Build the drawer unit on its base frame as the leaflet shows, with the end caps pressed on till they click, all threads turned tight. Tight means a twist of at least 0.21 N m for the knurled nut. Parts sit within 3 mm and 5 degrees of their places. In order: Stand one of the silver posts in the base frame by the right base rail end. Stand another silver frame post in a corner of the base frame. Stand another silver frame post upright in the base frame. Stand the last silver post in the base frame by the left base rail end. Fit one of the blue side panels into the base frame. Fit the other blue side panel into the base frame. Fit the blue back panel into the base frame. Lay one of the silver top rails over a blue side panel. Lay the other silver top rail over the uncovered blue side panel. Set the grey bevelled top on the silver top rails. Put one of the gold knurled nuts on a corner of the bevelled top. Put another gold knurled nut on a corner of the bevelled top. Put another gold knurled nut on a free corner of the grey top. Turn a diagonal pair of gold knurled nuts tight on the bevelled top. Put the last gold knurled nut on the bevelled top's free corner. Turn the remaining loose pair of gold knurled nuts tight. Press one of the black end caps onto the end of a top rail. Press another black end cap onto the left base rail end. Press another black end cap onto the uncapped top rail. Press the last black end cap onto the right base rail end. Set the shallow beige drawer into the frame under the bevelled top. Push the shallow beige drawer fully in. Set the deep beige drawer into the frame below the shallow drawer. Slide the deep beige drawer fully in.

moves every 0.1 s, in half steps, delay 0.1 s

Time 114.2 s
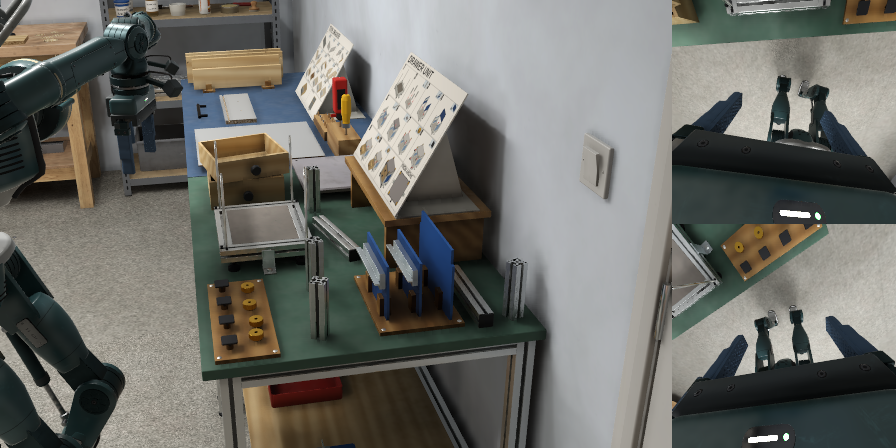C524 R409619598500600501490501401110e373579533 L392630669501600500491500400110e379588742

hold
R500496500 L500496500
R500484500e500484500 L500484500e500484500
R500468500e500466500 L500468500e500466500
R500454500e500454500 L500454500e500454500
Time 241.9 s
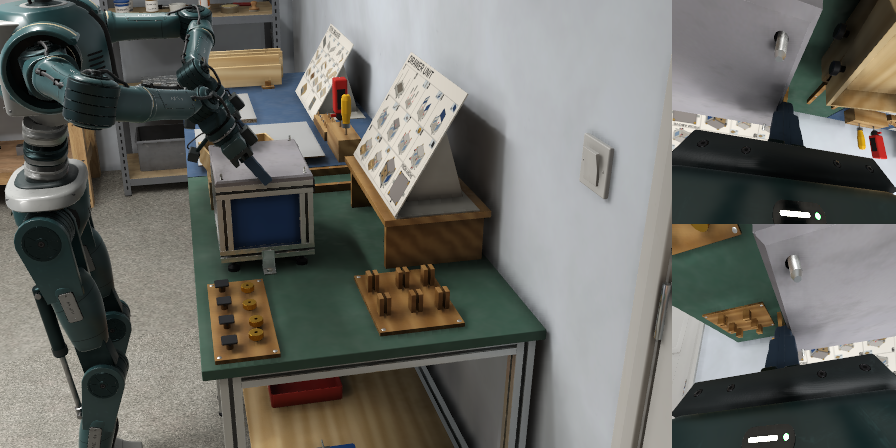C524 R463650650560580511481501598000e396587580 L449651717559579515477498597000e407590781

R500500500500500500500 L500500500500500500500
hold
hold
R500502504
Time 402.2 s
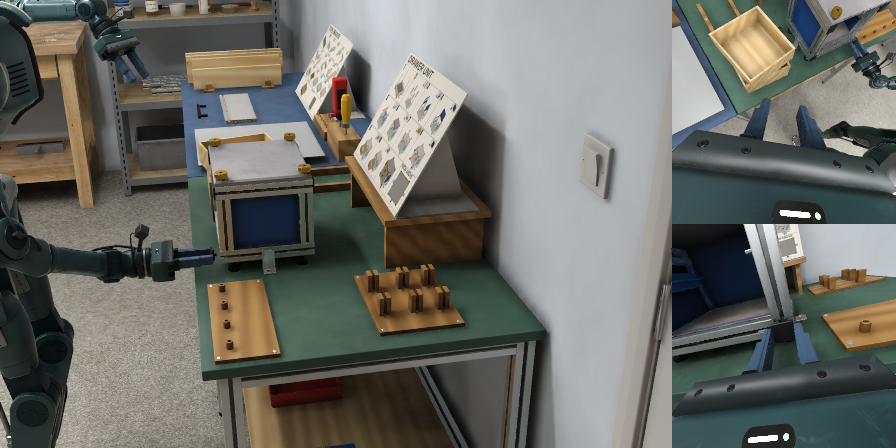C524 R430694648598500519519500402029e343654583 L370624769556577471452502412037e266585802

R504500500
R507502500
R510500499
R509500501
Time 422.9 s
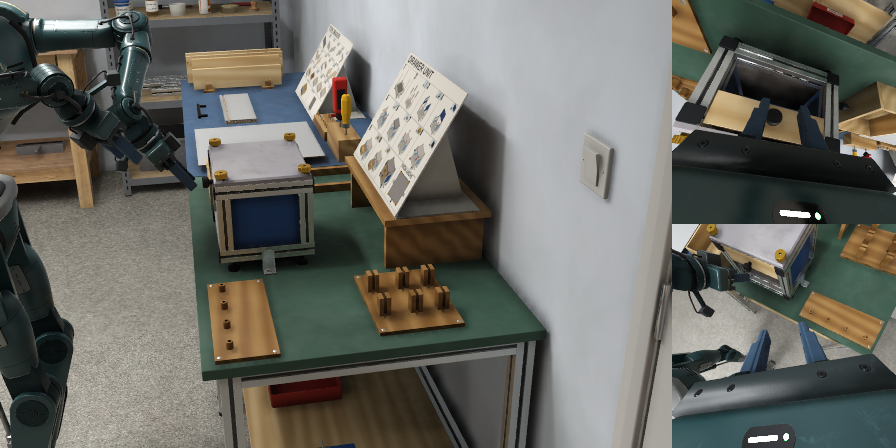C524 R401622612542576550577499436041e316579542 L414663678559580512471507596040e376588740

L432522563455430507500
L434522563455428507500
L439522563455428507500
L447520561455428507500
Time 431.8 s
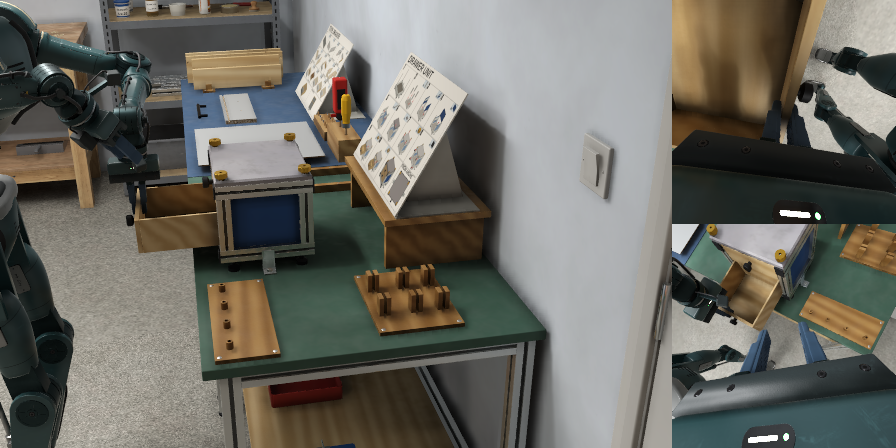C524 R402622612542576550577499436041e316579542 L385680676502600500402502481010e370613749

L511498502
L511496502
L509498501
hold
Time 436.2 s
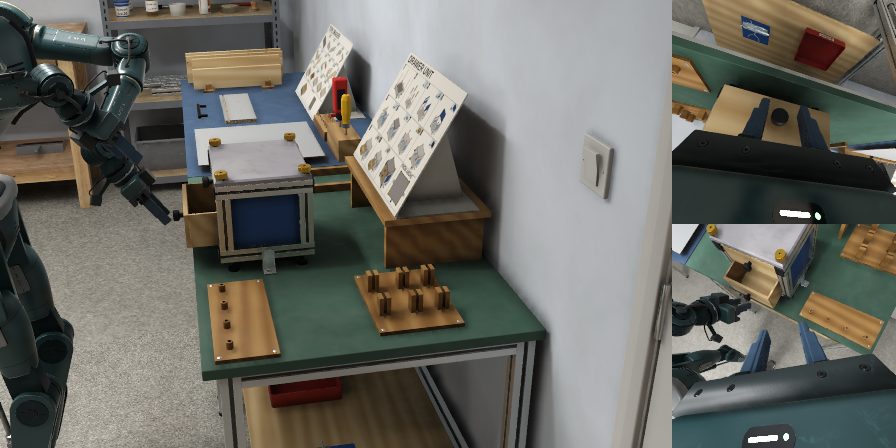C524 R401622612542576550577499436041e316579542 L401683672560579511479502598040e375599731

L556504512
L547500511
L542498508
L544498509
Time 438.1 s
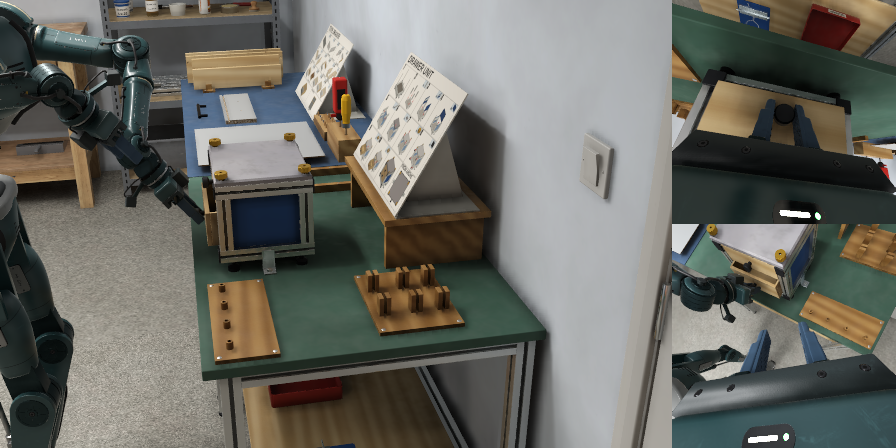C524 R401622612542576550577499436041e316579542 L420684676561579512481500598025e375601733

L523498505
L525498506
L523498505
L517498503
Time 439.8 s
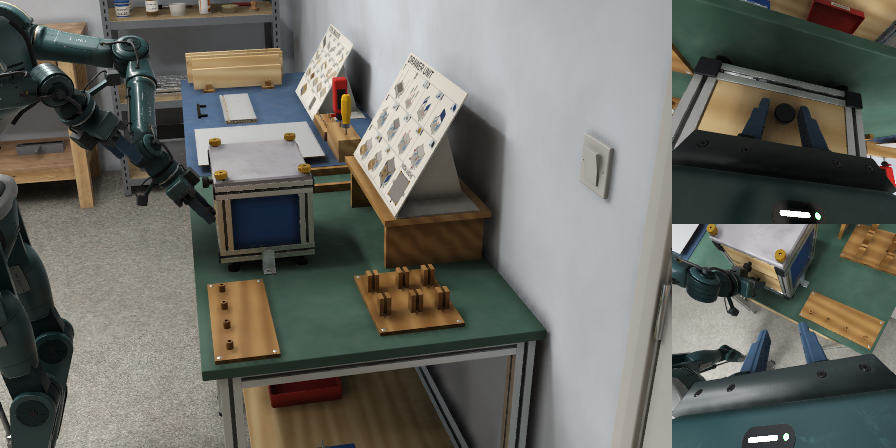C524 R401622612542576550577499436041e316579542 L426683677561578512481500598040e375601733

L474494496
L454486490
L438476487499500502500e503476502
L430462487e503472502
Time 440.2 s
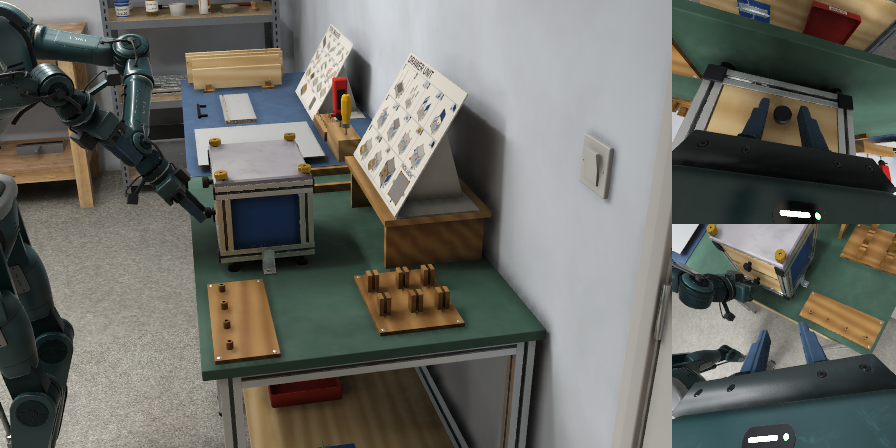C524 R402622612542576550577499436041e316579542 L419681676561578512481500598040e375600734

L432450488e503466502
L445450489e502472504
L460462492
L479478496
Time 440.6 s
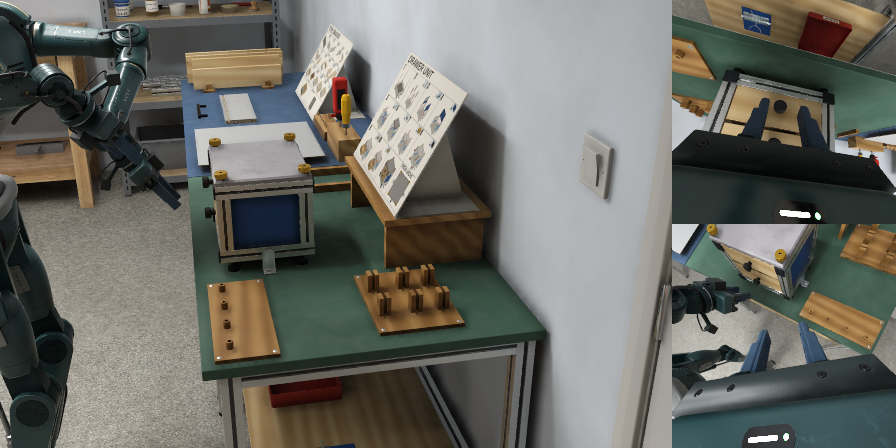C524 R401622612542576550577499436041e316579542 L406672673561579511481501598040e376594734

L492490497
hold
hold
hold
hold
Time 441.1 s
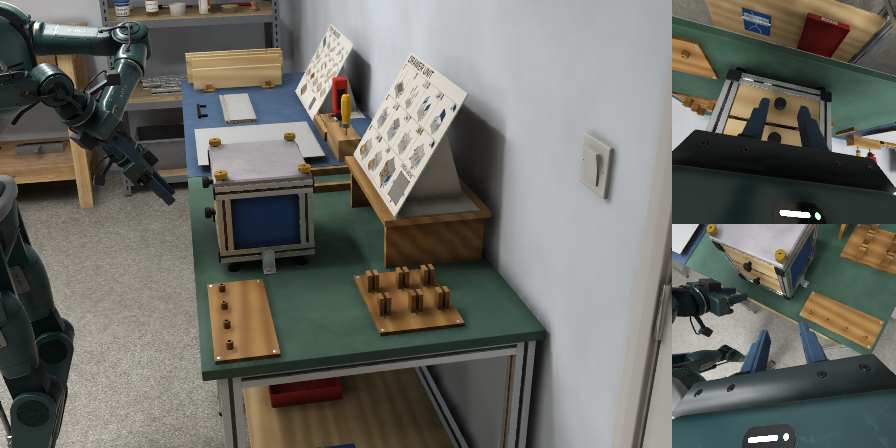C524 R402622612542576550577499436041e316579542 L405670673560579511481500598040e376593734

hold
L500502500
hold
hold
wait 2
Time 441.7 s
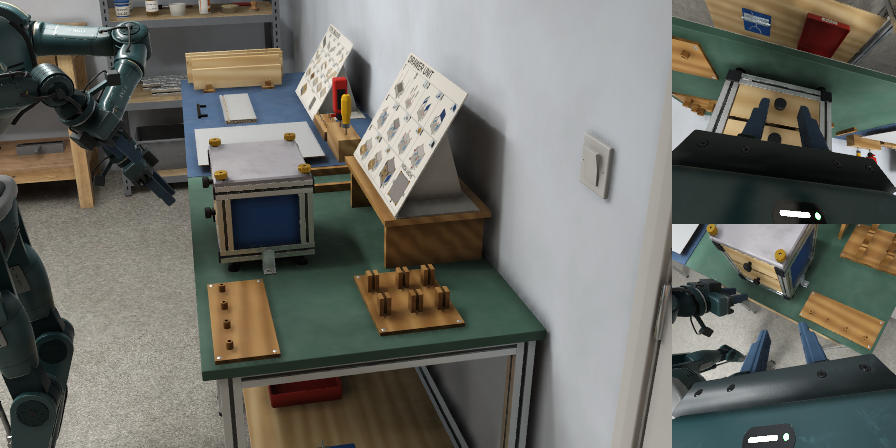C524 R402622612542576550577499436041e316579542 L405670673560579511481500598040e376593734

hold
hold
hold
hold
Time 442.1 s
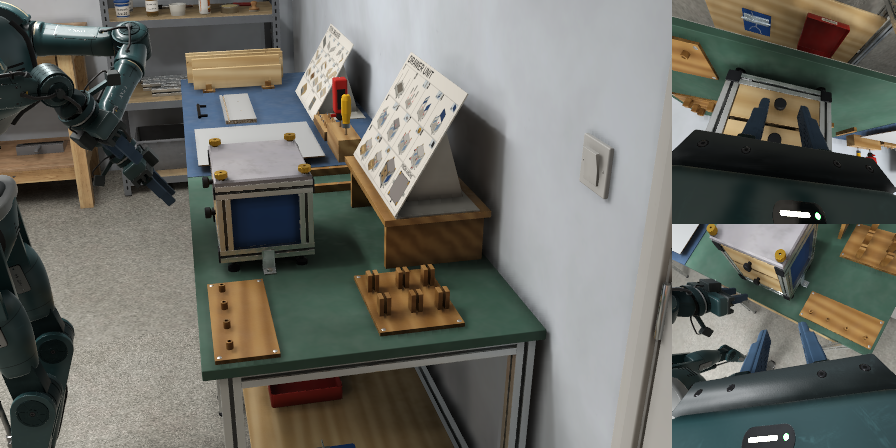C524 R402622612542576550577499436041e316579542 L405670673560579511481500598040e376593734

done
